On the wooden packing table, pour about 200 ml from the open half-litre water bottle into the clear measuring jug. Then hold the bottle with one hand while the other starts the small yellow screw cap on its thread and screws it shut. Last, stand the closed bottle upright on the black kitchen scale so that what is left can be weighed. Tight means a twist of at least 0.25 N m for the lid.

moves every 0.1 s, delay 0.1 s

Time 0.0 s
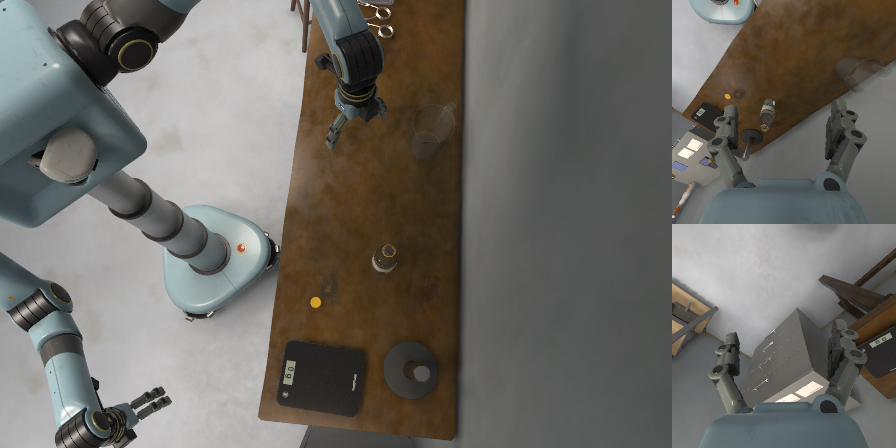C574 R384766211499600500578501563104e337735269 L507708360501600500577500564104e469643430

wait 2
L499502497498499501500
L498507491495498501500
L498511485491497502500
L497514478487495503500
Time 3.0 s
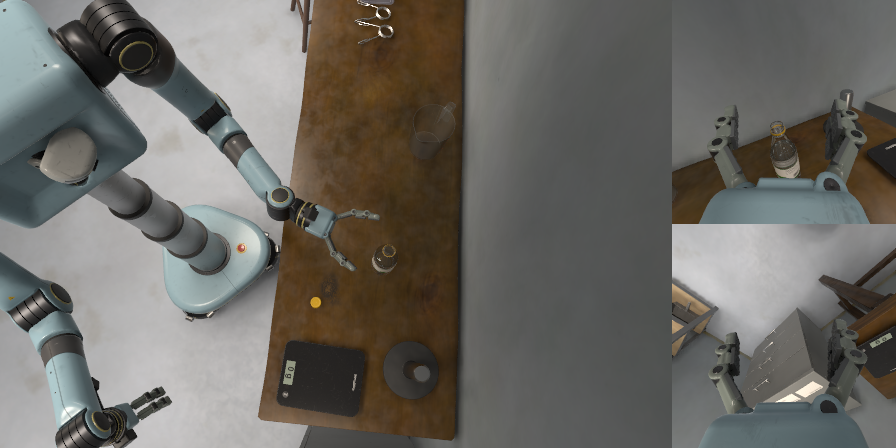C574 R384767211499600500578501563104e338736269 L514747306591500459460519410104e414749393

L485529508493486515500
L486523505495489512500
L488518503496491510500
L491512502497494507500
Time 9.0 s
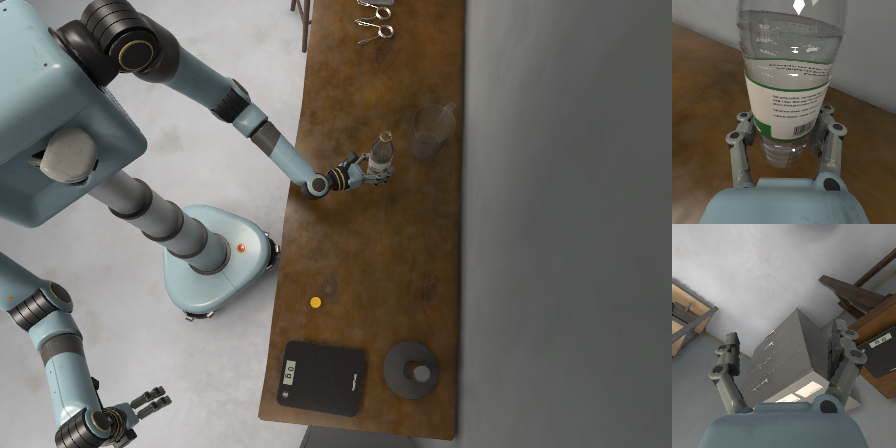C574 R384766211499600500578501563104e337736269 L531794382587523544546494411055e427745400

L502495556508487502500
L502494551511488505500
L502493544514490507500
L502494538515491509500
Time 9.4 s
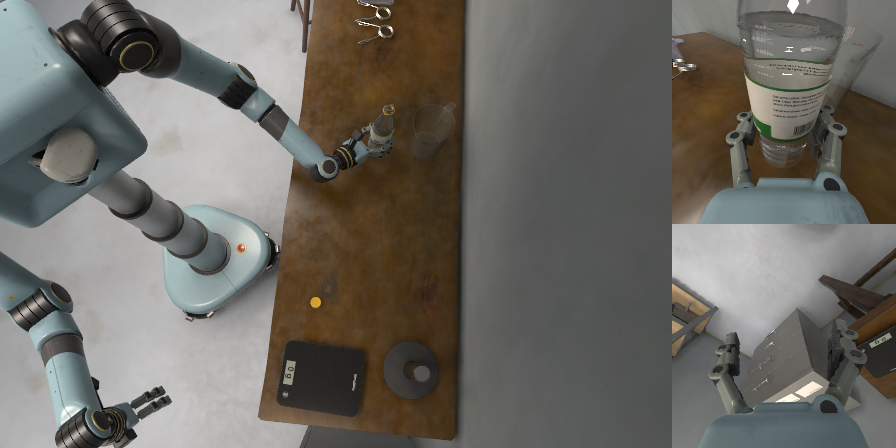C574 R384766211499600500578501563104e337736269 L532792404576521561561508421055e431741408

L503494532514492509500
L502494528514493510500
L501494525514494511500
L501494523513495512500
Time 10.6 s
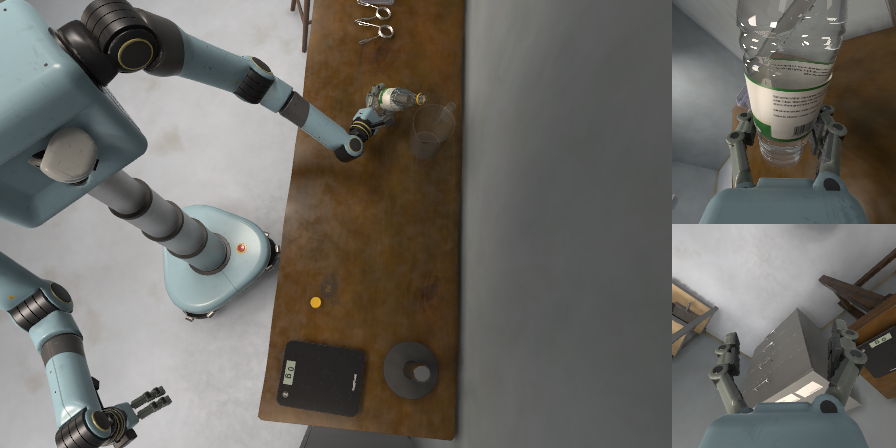C574 R384766211499600500578501563104e337736269 L533787433550514586552575458055e443735408

L499498502501500501500
hold
hold
hold
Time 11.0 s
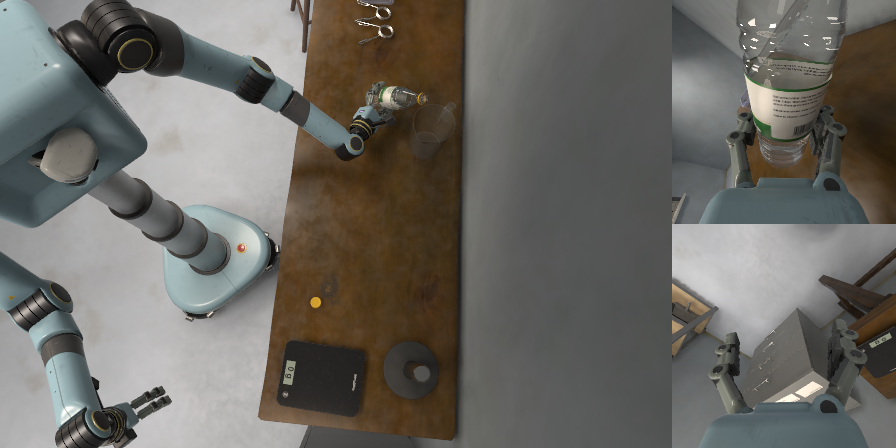C574 R384766211499600500578501563104e337736269 L533787434549513586550577460055e444734408

L499495500502500502500
L498492501505500506500
L498489501507500508500
L498487501508500510500
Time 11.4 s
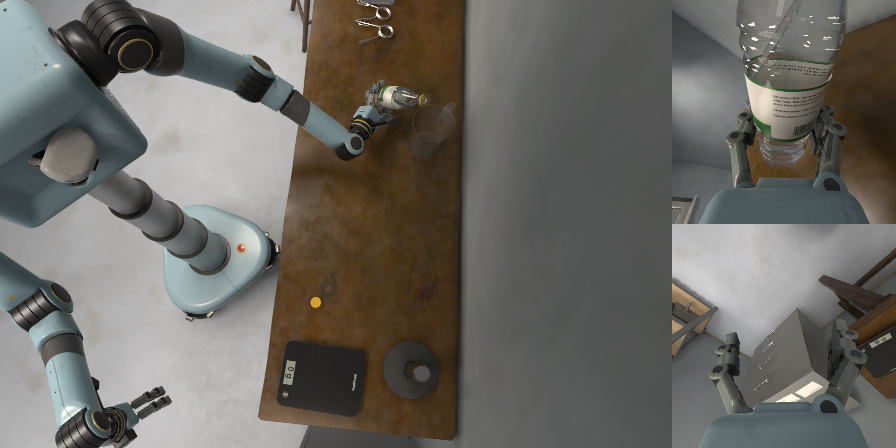C574 R384766211499600500578501563104e337736269 L532785434548512587545582464055e444734409

L498486502509500510500
L497485502509500510500
L496484502509500510500
L497483502509500511500
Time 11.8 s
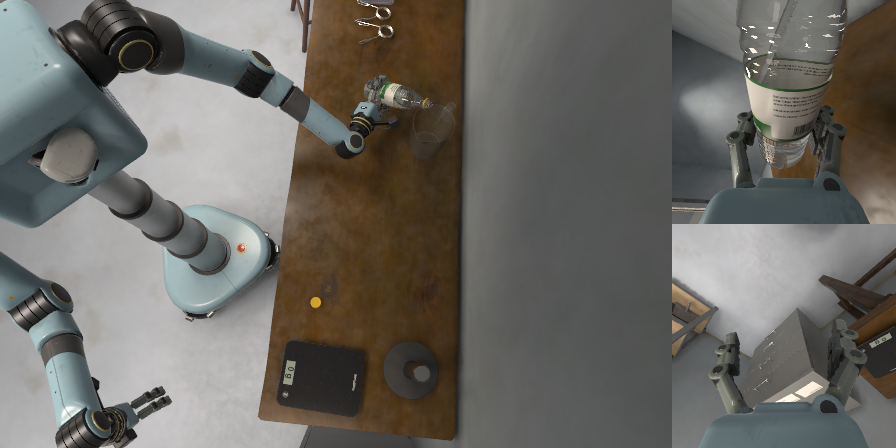C574 R384766211499600500578501563104e337736269 L531779434546508588530592475055e443733412

L498482502509500511500
L498482502509500510500
L498483502509500509500
L498483501508500509500
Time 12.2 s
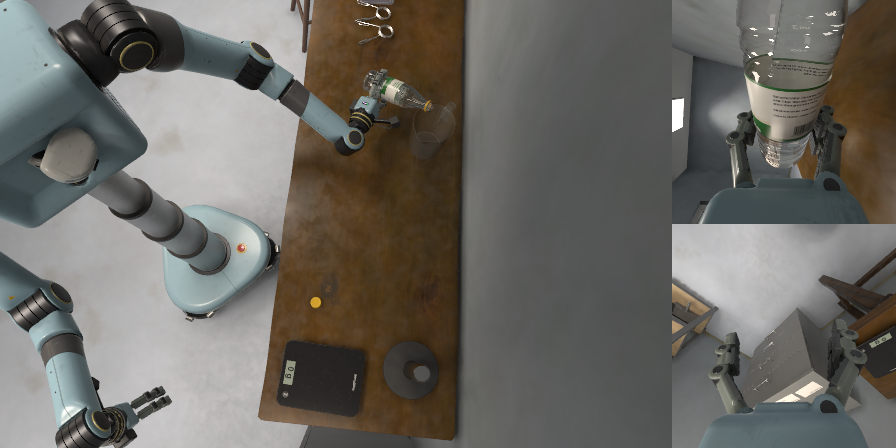C574 R384766211499600500578501563104e337736269 L531772435545504589514598488055e443731416

L498486500506500507500
L500490500504500504500
L500494500502500502500
L500496500501500501500
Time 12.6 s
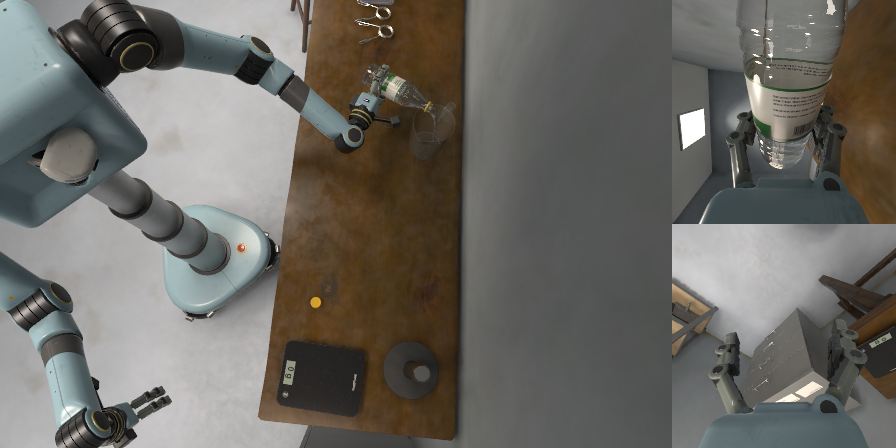C574 R384766211499600500578501563104e337736269 L530767435545501589504600497055e443730419

hold
L499497500500500500500
L499497500500500501500
L500497500
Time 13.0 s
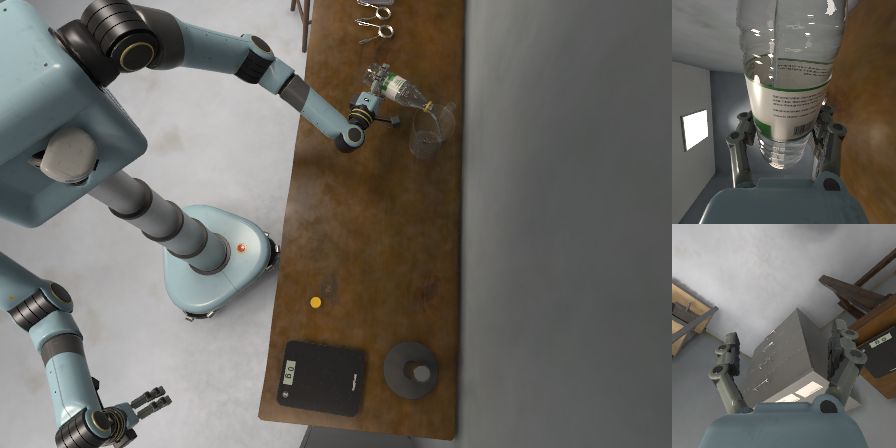C574 R384766211499600500578501563104e337736269 L530766435545501589503600497055e443729419

L500498500501500500500
L499497500501500500500
L499497500501500501500
hold
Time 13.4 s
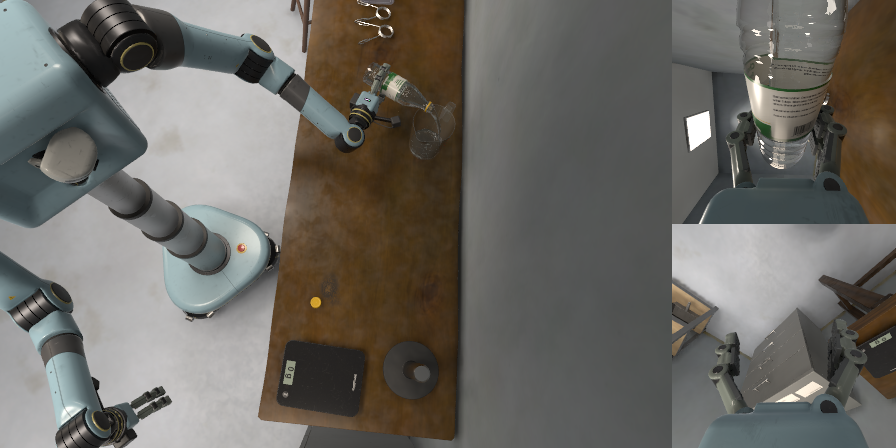C574 R384766211499600500578501563104e337736269 L530766435545500589502600499055e444729420

L499498500
L499497500500500500500
L500497500501500501500
hold
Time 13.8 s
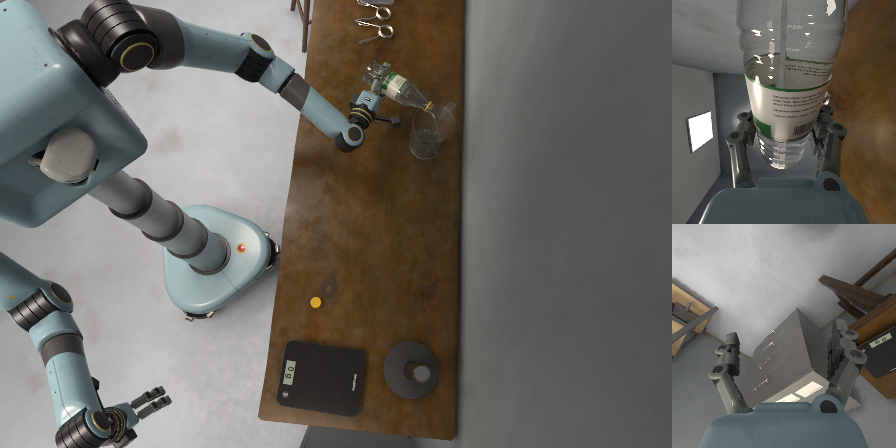C574 R384766211499600500578501563104e337736269 L530765435545500589500600500055e444729420

L500498499500500501500
L499497499500500501500
L499497500
L500497500501500500500
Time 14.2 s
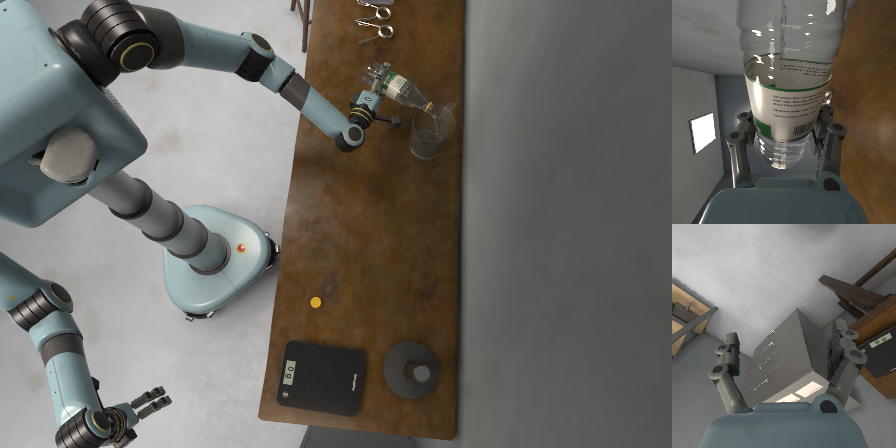C574 R384766211499600500578501563104e337736269 L530765435545500589498600501055e444729420

L500497500
L500498500501500501500
L499498500
L499497500
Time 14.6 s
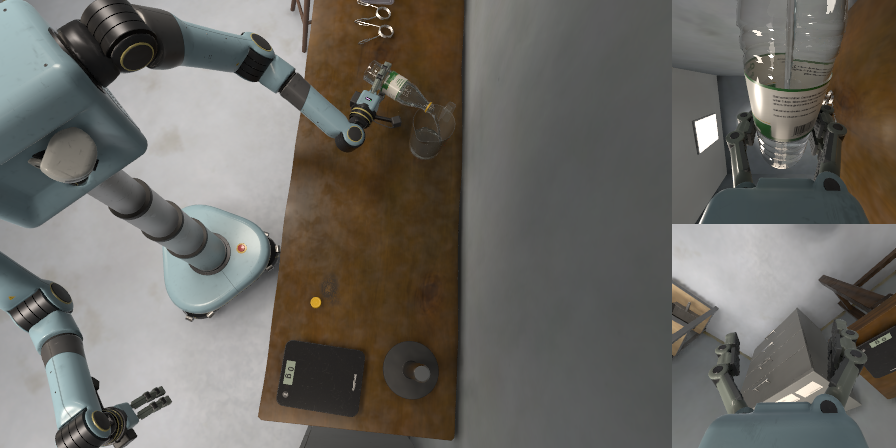C574 R384766211499600500578501563104e337736269 L531764435545499589497600503055e444729420

L500497500500500501500
hold
L499503500498500497500
L498509500495500493500
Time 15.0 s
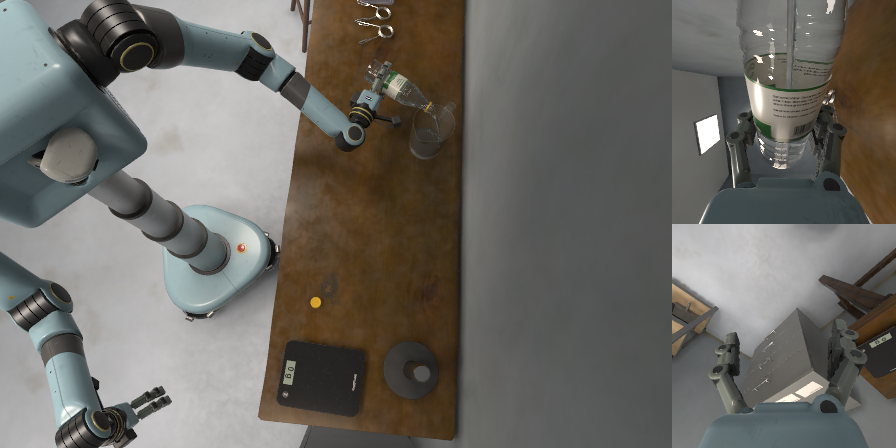C574 R384766211499600500578501563104e337736269 L531763435545499589496600503055e444728421

L499515500492500490500
L499519500490500488500
L500521499489500488500
L501520498489500488500
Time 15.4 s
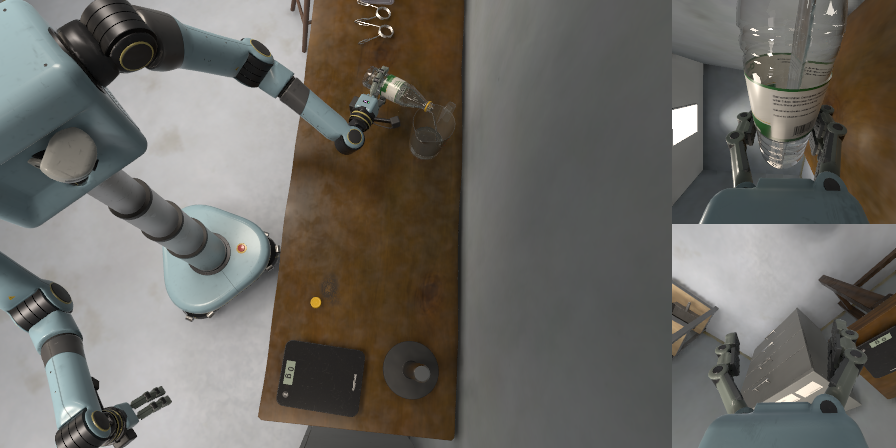C574 R384766211499600500578501563104e337736269 L530771435545502589512599491055e443731417

L501518498489500488500
L502516498489500488500
L502516498489500488500
L503515497490500488500
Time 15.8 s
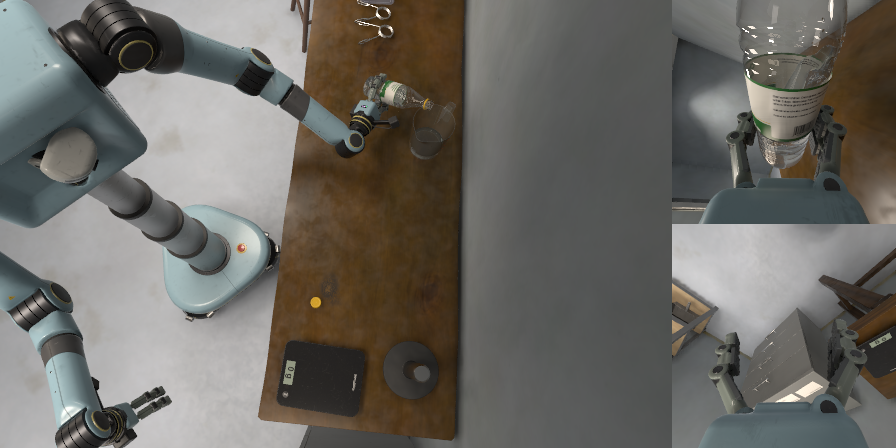C574 R384766211499600500578501563104e337736269 L531779434546508588530592476055e443733413

L502514498490500488500
L501513498490500488500
L500511499491500490500
L500507499493500493500
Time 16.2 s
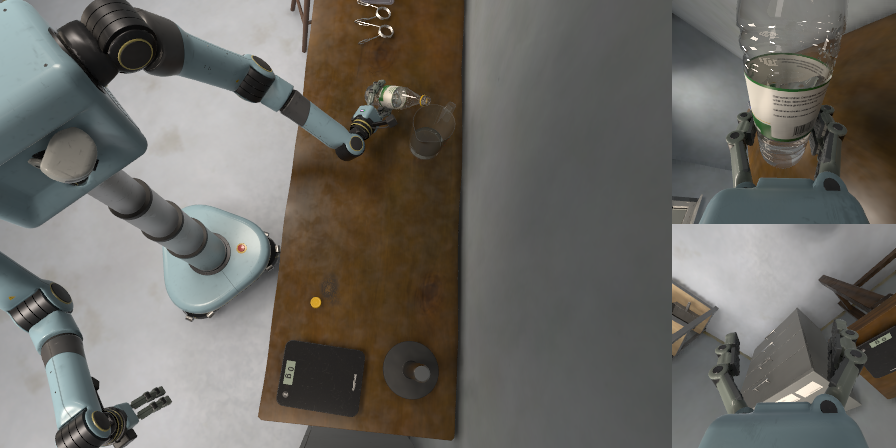C574 R384766211499600500578501563104e337736269 L532785434548512587546581463055e444734409

L500503499496500496500
hold
hold
hold
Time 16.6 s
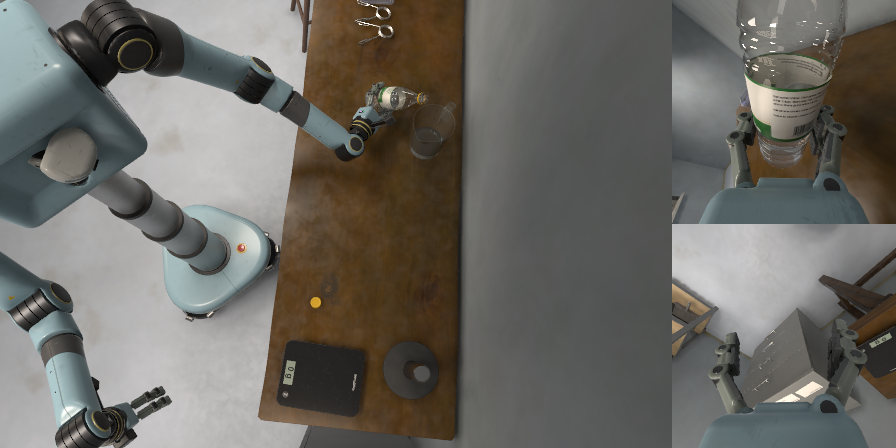C574 R384766211499600500578501563104e337736269 L532787433549513586551576460055e443734408

hold
hold
hold
hold
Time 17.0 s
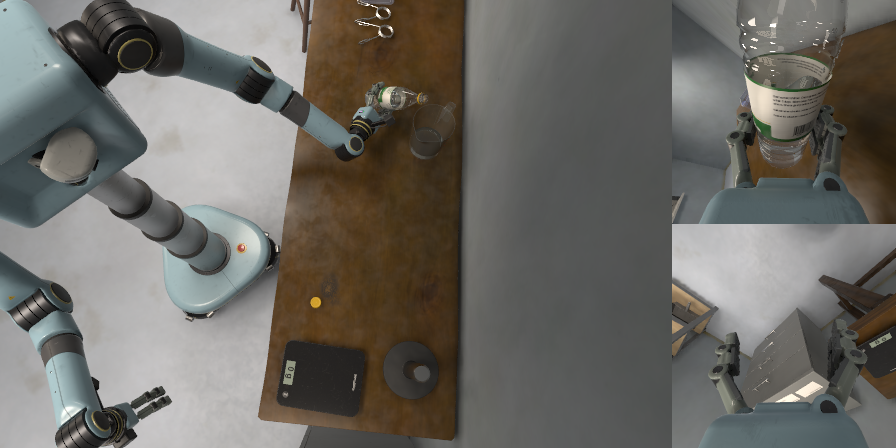C574 R384766211499600500578501563104e337736269 L532787433549513586550576460055e443734408

hold
hold
hold
hold
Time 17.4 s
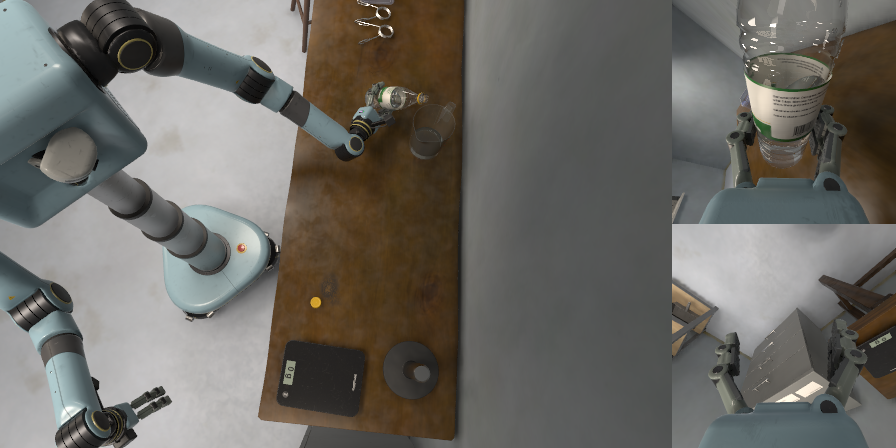C574 R384766211499600500578501563104e337736269 L532787433549513586550576460055e443734408

hold
hold
R504501500501502498478 L500500495498503497507
R509502500503504496500 L500500488496506494500
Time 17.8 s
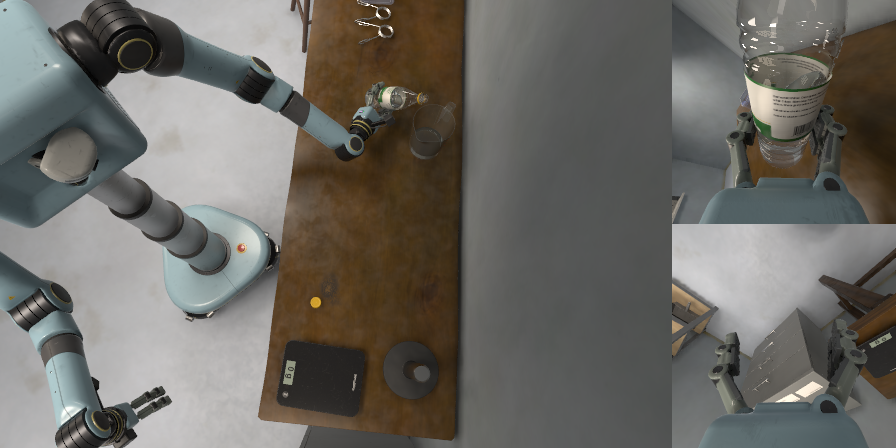C574 R384767211500600500578500563104e337736269 L533787433549513586551576459055e443734408

R513503500505506494500 L499500481494508492500
R516504500505508492500 L498499477492510490500
R518504501506509492500 L496500475490511489500
R518503502507509492500 L494499474490512489500
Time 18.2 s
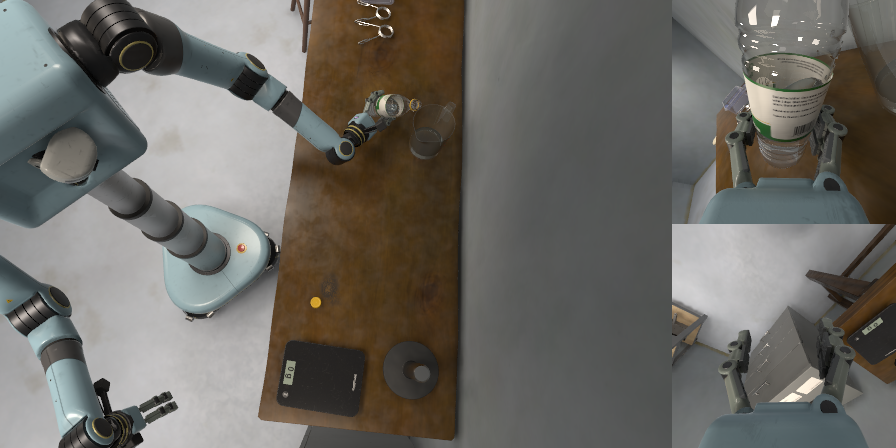C574 R391768211509599507583489554082e338734267 L532787424562515577554564445057e439736412

R517501502508509492500 L493498473489512490500
R516500502508510492500 L492498472488512491500
R515499503508510492500 L491497471488512492500
R515498503509509493500 L489497470488512492500
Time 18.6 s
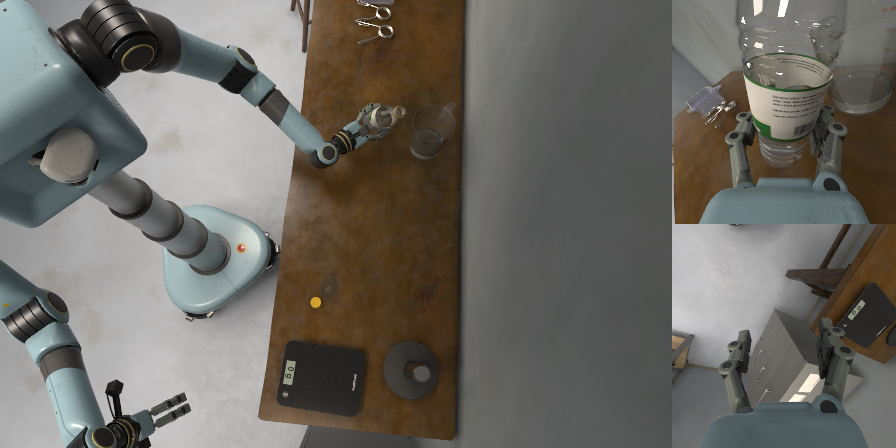C574 R398769212522596516588474539082e338732264 L529787412577516562550545426057e432737417

R515497503509509493500 L488496469487512493500
R514496503509510493500 L488495468487512494500
R512496504509510494500 L487495467487513495500
R512495504510509495500 L486495466487513496500
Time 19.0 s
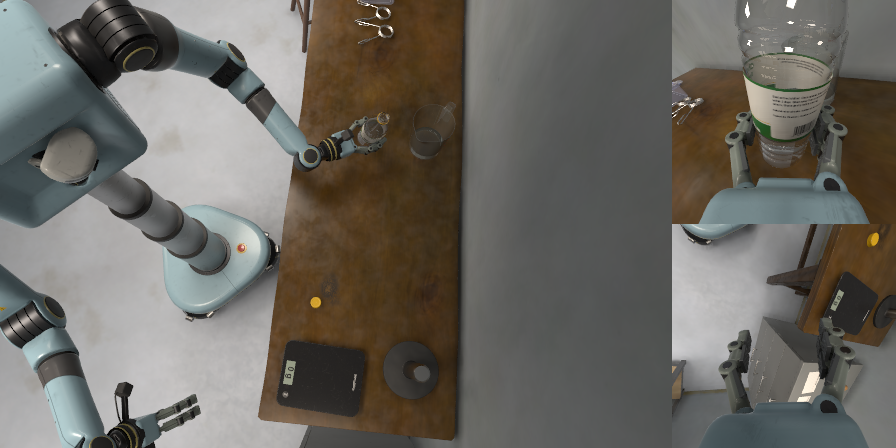C574 R404768214532592524589462524082e338731261 L525786400587518546541527413057e425738422

R512494505510509495500 L486494464488514497500
R512493504510509494500 L486494461488515498500
R512493505510509495500 L485494459489516499500
R511491505511508495500 L485494457490517500500
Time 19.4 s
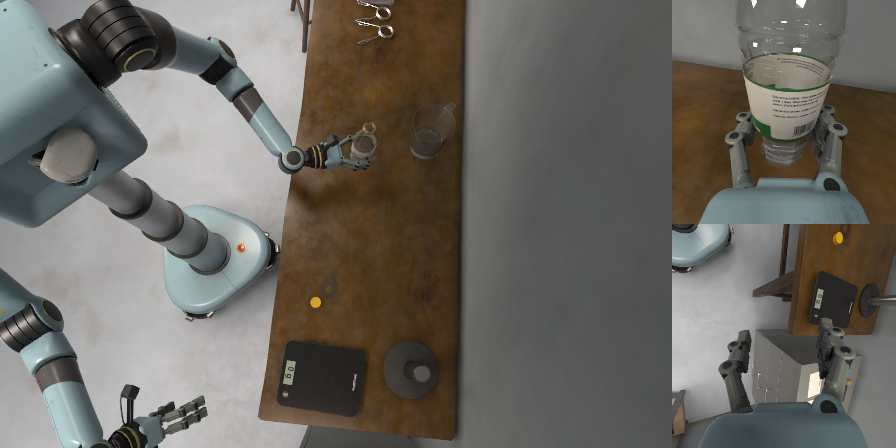C574 R410766216544583533588452503082e338729260 L519783382596521521520507402057e418738425

R511491505511508495500 L486495456492518500500
R510491504511508496500 L487496454493518501500
R510490505511508496500 L487497452495519501500
R510489505512508496500 L487497452497519501500
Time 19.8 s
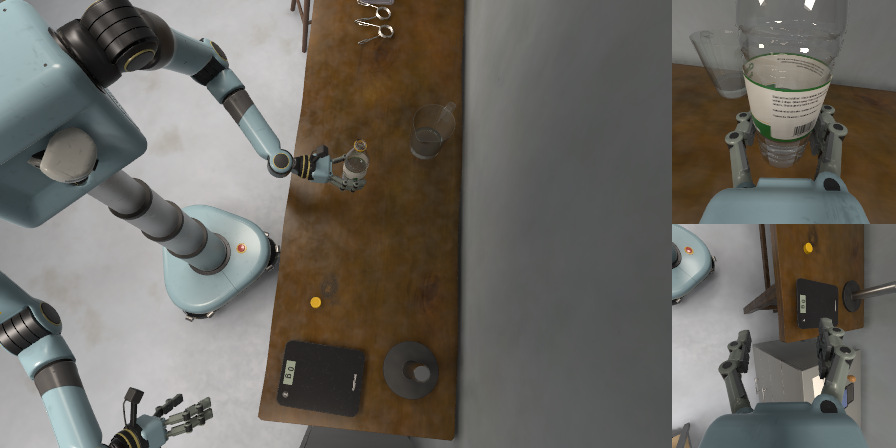C574 R415762218552576539585449486082e338728258 L514782365597522497498496400057e412739424

R510489505512508496500 L487498452498520500500
R511488505511508496500 L488500451499520500500
R511488506511508496500 L488501451501520500500
R511488506512507496500 L488501451502520499500
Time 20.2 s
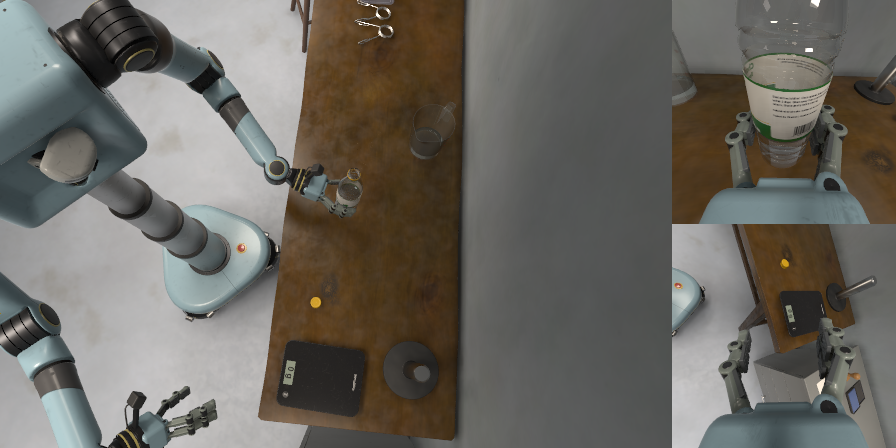C574 R420757220562564545578448465082e338728258 L508782342591522466467493406057e409742420

R511488506512507496500 L488502451502520499500
R511487506512507496500 L487502451502520498505
R512487506512508495500 L487501450502520498500
R512488506512508495500 L486502450502519498500
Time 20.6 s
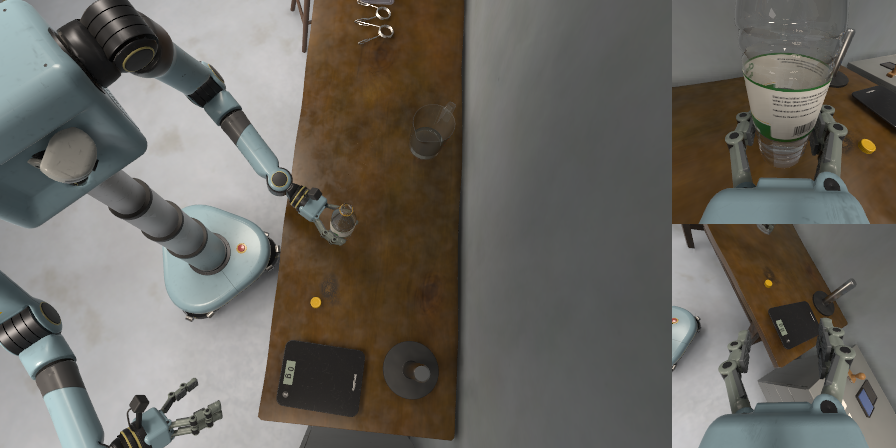C574 R425752223571552548570452448082e338729258 L503783320579522443442497419057e410745412

R512488506512507496500 L486501450502519497500
R512488506512507496500 L484501450502520497500
R513488506512507496500 L483500449501520497500
R513488506512508496500 L483498449501519497500
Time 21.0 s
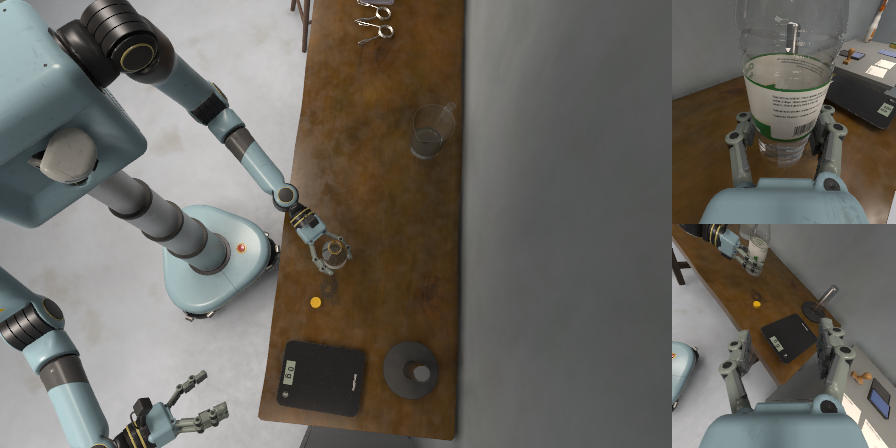C574 R431747225579539548561459432082e338730261 L497784298561521423421502438057e412748400

R513488505512508496500 L482497448501519498500
R512489504512508496500 L480495448500520498500
R512489504511507495500 L479492448500519499500
R512489504511507495500 L479489449500518499500
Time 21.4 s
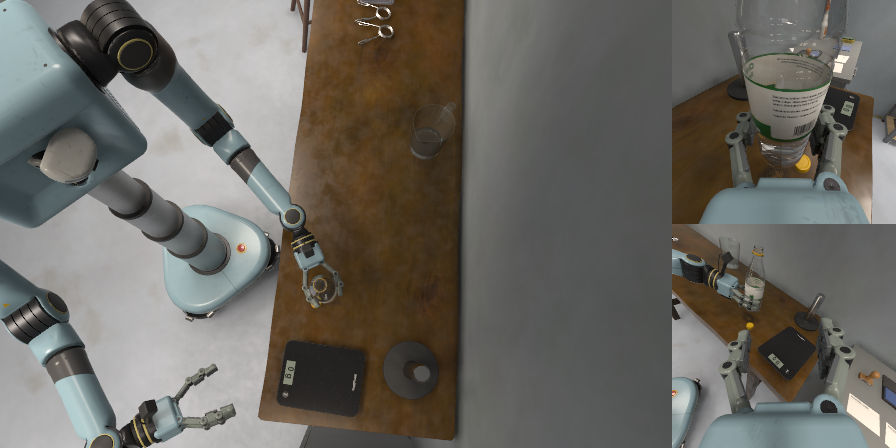C574 R436742227585527544551469420082e338732264 L491783278541519411409505459057e416749386

R511489503512508496500 L478487450500518500500
R510490502512508496500 L477484451499518500500
R510490502512507496500 L476482453500518501500
R510490502512507496500 L474480454501517502500
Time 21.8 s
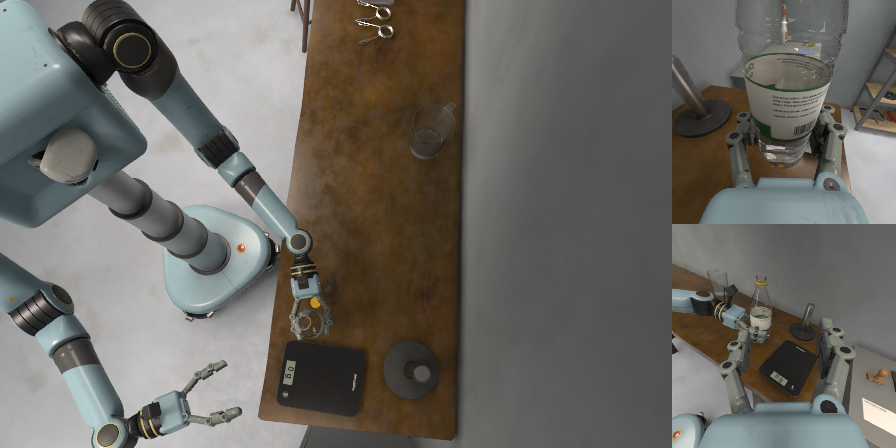C574 R442738228592513537539483410082e339734268 L480777254513518403401505487057e421747369

R509490501511507496500 L473478456502517502500
R507491501510507496500 L473477459502516502500
R505493501508505497500 L477479467502514502500
R503495500506504498500 L482483476501511502500
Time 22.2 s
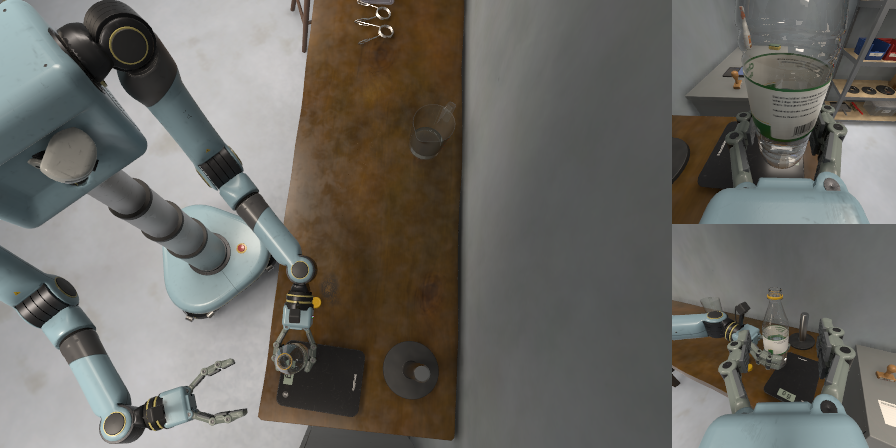C574 R446734229596503529529496404082e340736272 L469768235490520403401501511057e426741353

R502496500504502498500 L489490487501506501500
hold
R500499501500500500500
hold
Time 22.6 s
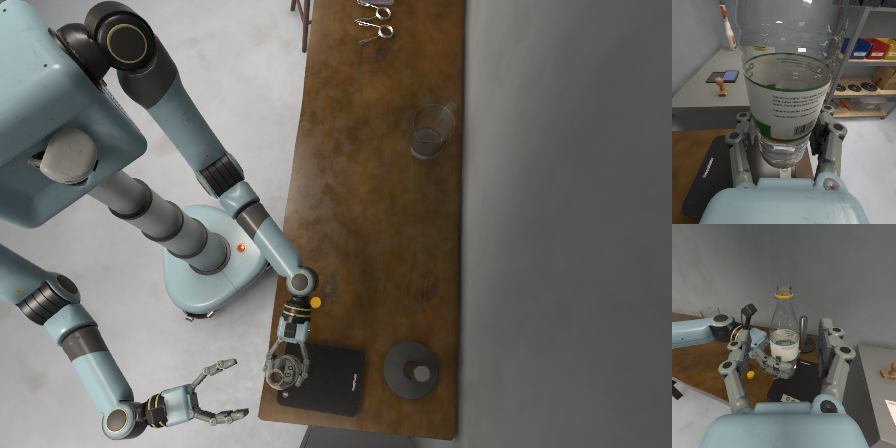C574 R447733229596500527527500404082e340737274 L466765230482521404402500518056e428737346

hold
hold
hold
hold
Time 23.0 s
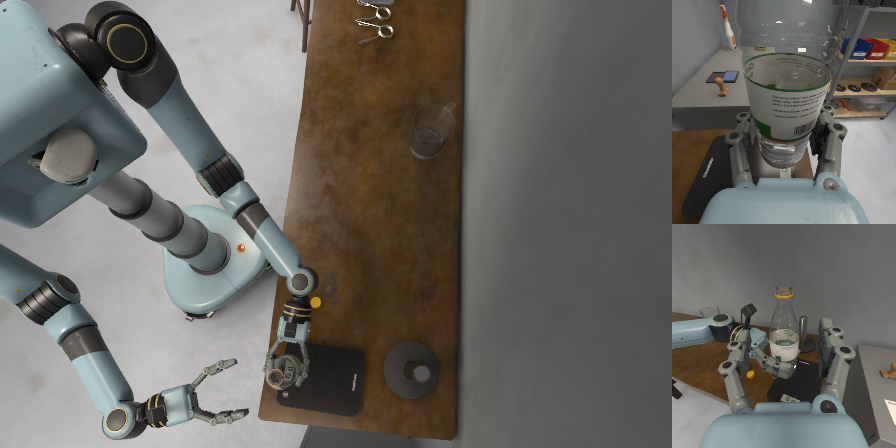C574 R447733229596500527527500404082e340737274 L466765230482521404402500518056e428737346

R499499501
hold
R499499501
hold
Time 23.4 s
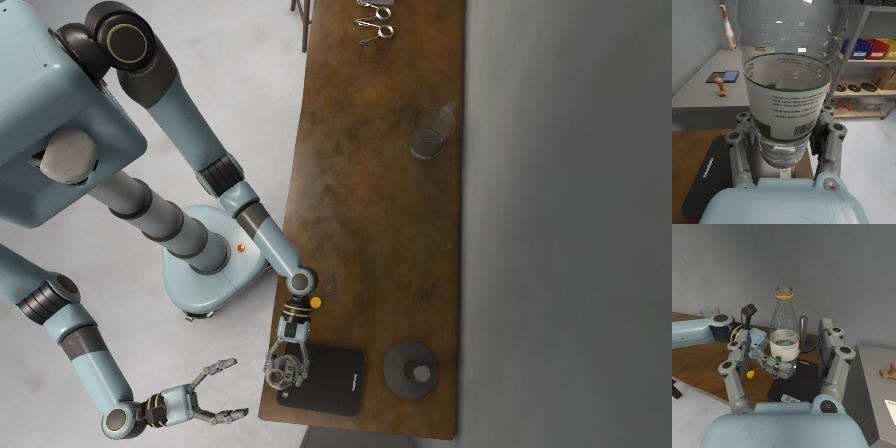C574 R446733229596500527527500404082e340737274 L466765230482521404402500518056e428737346

hold
R506504502
R514509504
R522513506
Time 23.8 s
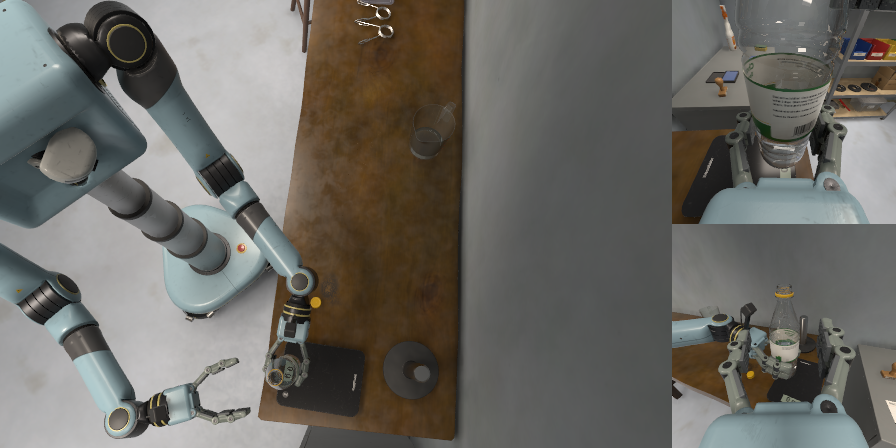C574 R448734229596500527527500404082e341736274 L466765230482521404402500518056e428737346

R526517507
R529518508
R529517507
R528513507
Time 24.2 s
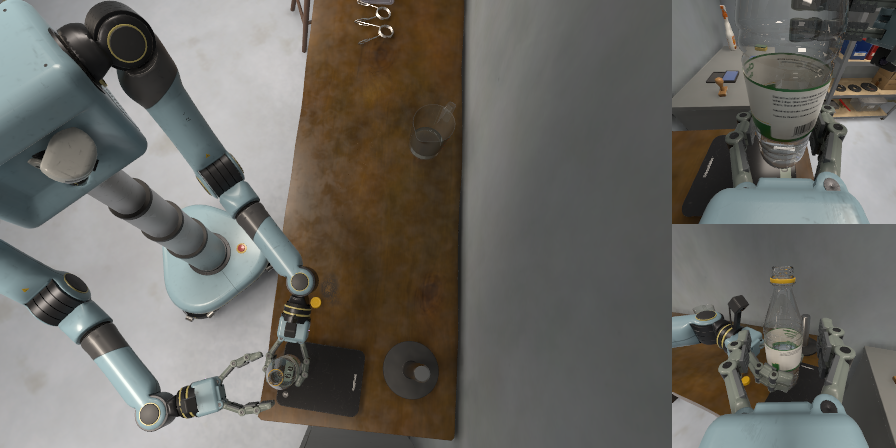C574 R460741232596499527527500404082e349732273 L466765230482521404402500518056e428737346

R525510507
R520507507
R514505505
R508502503
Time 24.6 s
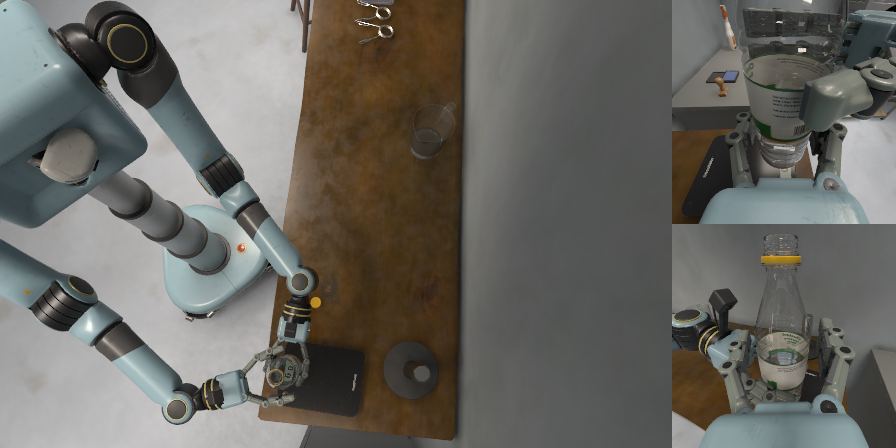C574 R470746235596499527527500404082e357724271 L466765230482521404402500518056e428737346

hold
hold
hold
hold
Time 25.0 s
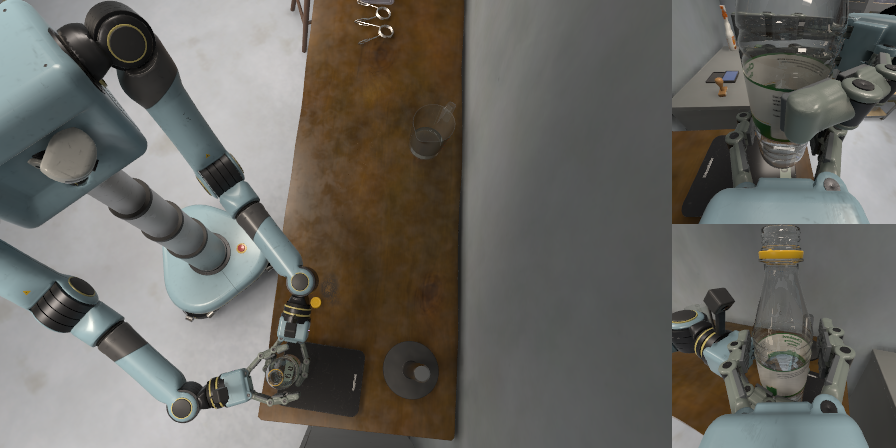C574 R472746235596500527527500404082e359722270 L466765230482521404402500518056e428737346

R499499500499500500475
hold
R499499500500500500500
hold
